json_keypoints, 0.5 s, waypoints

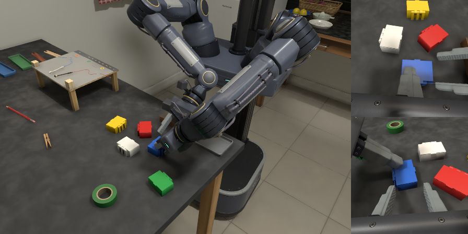R 566 31 28, 82 -12 -56, -14 -99 0, 50. L 631 46 40, -2 -69 -73, -100 4 0, 0. Camera 1122 426 603, -67 -44 -59, -57 82 2
{"right": {"points": [467.6, 45.2, 95.2, 570.9, 65.8, 28.0, 560.9, -3.2, 27.7]}, "left": {"points": [633.9, 128.8, 127.6, 621.4, 46.8, 40.2, 641.4, 46.1, 40.3]}}

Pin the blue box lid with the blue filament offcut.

{"right": {"points": [483.8, 44.7, 101.0, 587.2, 65.2, 33.8, 577.3, -3.7, 33.6]}, "left": {"points": [633.0, 128.7, 124.4, 619.4, 47.0, 37.0, 639.4, 46.2, 36.9]}}
